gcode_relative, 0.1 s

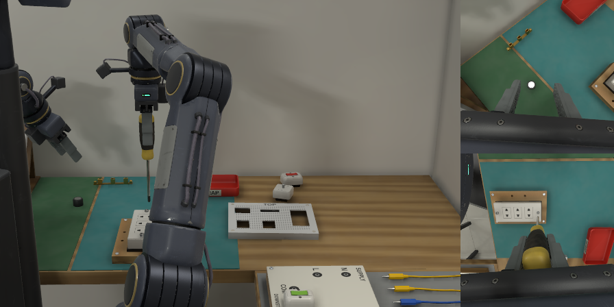R 467 16 224, -1 1 -100, 91 42 -1, 29. L 511 240 144, 49 -25 -84, -45 -89 0, 50. Base. Camera -839 -609 726, 89 30 -35, 32 -95 0

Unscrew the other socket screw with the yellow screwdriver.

T1 G91 G1 X0.0 Y-0.1 Z-0.5 A0.1 B0.0 C-10.1 S0.0
